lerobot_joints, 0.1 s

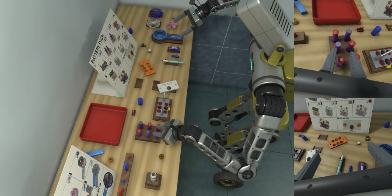R joints -47 87 53 129 -106 43 23, 458 -300 231, 76 30 -57, 37 -93 0, 110. L joints 5 36 4 121 -135 69 -3, 490 280 98, 74 -27 -61, -35 -94 0, 30. Torso joints 383. Base. Camera 428 859 1224, 10 -55 -83, -99 -17 -1
{"right_j1.pos": -47.3, "right_j2.pos": 87.4, "right_j3.pos": 53.5, "right_j4.pos": 129.1, "right_j5.pos": -106.2, "right_j6.pos": 43.3, "right_j7.pos": 22.5, "right_grip.pos": 100, "left_j1.pos": 4.8, "left_j2.pos": 35.8, "left_j3.pos": 4.2, "left_j4.pos": 120.7, "left_j5.pos": -134.7, "left_j6.pos": 69.4, "left_j7.pos": -3.1, "left_grip.pos": 27, "t1.pos": 383.4, "forward.pos": 0.0, "left.pos": 0.0, "turn_left.pos": 0.0}

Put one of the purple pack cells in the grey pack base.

{"right_j1.pos": -47.3, "right_j2.pos": 87.4, "right_j3.pos": 53.5, "right_j4.pos": 129.2, "right_j5.pos": -106.1, "right_j6.pos": 43.3, "right_j7.pos": 22.5, "right_grip.pos": 100, "left_j1.pos": 4.8, "left_j2.pos": 35.8, "left_j3.pos": 4.1, "left_j4.pos": 120.7, "left_j5.pos": -135.0, "left_j6.pos": 69.4, "left_j7.pos": -3.0, "left_grip.pos": 27, "t1.pos": 383.4, "forward.pos": -0.1, "left.pos": 0.0, "turn_left.pos": 0.0}
